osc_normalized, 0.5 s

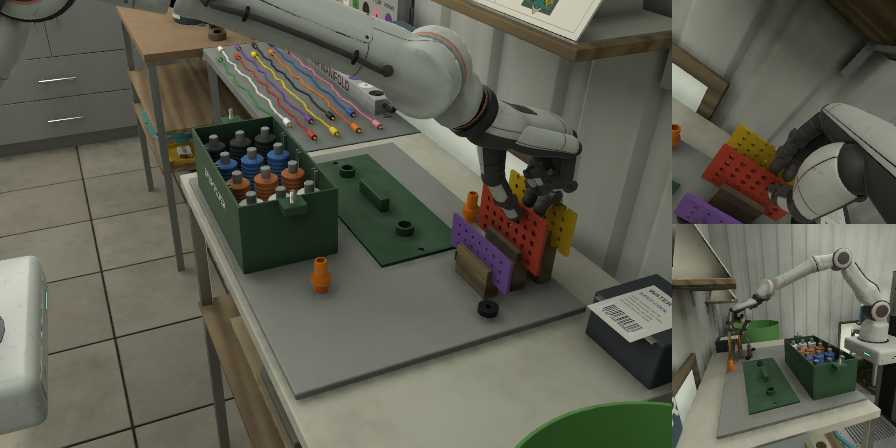R 850 -99 152, 22 1 -97, 97 4 22, 13, tips 21 50 177, 33 83 178, 9 84 178, -14 57 94, -31 55 84. Base. Camera 321 -763 612, 30 80 -52, 94 -35 0

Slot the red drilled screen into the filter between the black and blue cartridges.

[0.000, 0.000, 0.000, 0.000, 0.000, 0.000, 1.00, 0.001, 0.019, -0.005, 0.001, -0.045, -0.003, 0.000, -0.022, -0.004, 0.000, 0.000, 0.000, 0.000, 0.000, 0.000, 0.000, 0.000, 0.000]
